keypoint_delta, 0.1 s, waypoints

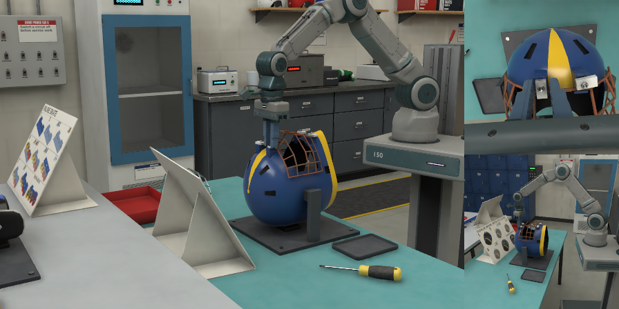R 108 298 1488, -1 100 0, -51 0 86, 20. Base. Camera 1331, 0 22 98, 100 1 0

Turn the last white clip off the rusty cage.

R501500500495500504500499497 B500500500
